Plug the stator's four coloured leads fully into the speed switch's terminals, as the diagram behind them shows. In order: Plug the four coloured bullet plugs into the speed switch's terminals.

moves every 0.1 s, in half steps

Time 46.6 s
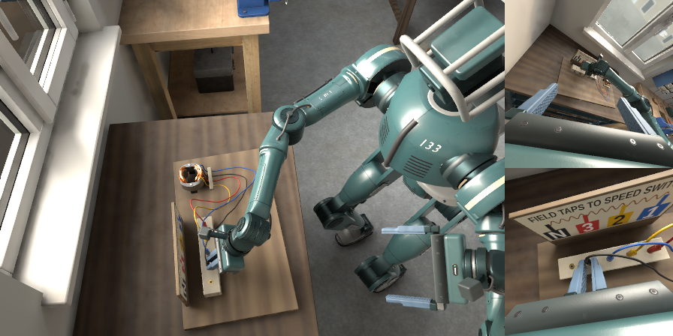C557 R459746332443582491484500599010e514698409 L552675307416548523500456590110e618719279

R501508502
R503510500
hold
R502506499
hold
hold
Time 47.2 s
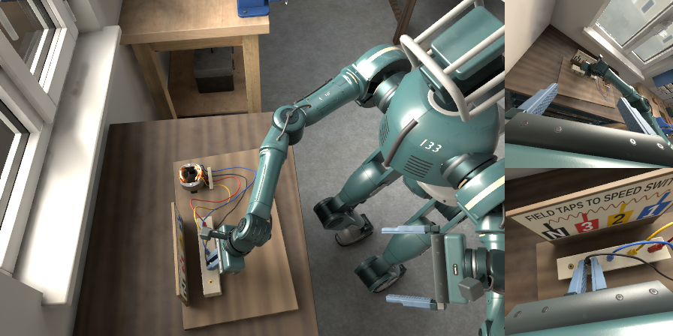C557 R459747333443581491484500599010e514699409 L552675307416548523500457590110e618719279

R502514499
R502522499
R502528499
R502532499
R502538499
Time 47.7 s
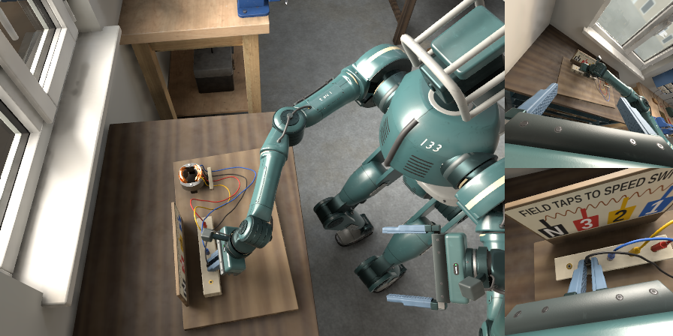C557 R459749333442581491484500599010e514700409 L552675307415548523500457590110e618719279

R502538499
R502540499
R502538499
R503520500
R503502500
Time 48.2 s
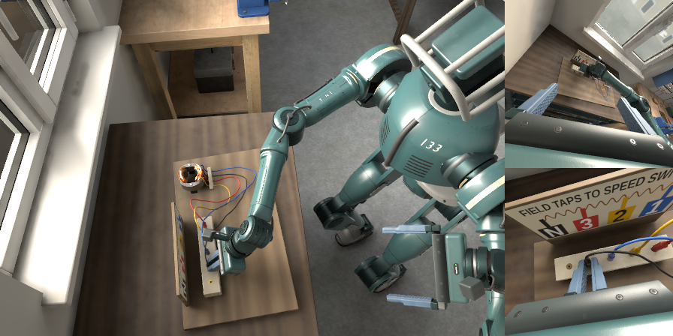C557 R459749333441580491484500599010e514700409 L552675307415548523500457590110e618720279

R502498499
R502496499
hold
hold
R502496499500500500516
hold
